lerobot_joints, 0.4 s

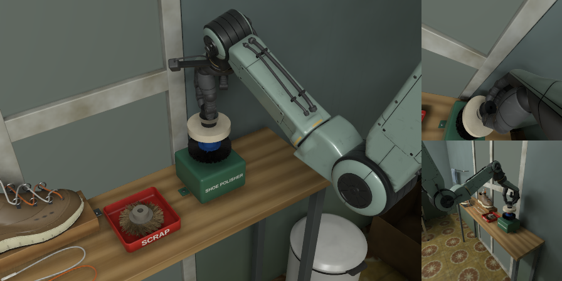R joints -6 12 105 -19 -85 30, 640 13 224, 1 1 -100, 89 -45 1, 27, tips 20 32 148, 31 77 150, 8 78 150, -13 51 67. Torso joints 787. Camera -111 525 827, 65 -45 -61, -58 -82 -2
{"j1.pos": -6.5, "j2.pos": 11.8, "j3.pos": 105.3, "j4.pos": -19.1, "j5.pos": -84.6, "j6.pos": 29.6, "grip.pos": 23, "thumb_x.pos": 19.9, "thumb_y.pos": 31.6, "thumb_z.pos": 148.1, "index_x.pos": 31.3, "index_y.pos": 77.0, "index_z.pos": 149.9, "middle_x.pos": 8.0, "middle_y.pos": 77.8, "middle_z.pos": 150.1, "ring_x.pos": -13.4, "ring_y.pos": 51.4, "ring_z.pos": 67.1, "t1.pos": 786.7}

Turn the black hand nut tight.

{"j1.pos": -13.1, "j2.pos": 19.2, "j3.pos": 94.8, "j4.pos": -36.1, "j5.pos": -100.7, "j6.pos": 64.3, "grip.pos": 10, "thumb_x.pos": 21.4, "thumb_y.pos": 49.2, "thumb_z.pos": 143.5, "index_x.pos": 29.5, "index_y.pos": 67.2, "index_z.pos": 147.0, "middle_x.pos": 7.8, "middle_y.pos": 68.9, "middle_z.pos": 146.4, "ring_x.pos": -13.4, "ring_y.pos": 50.5, "ring_z.pos": 67.6, "t1.pos": 786.7}
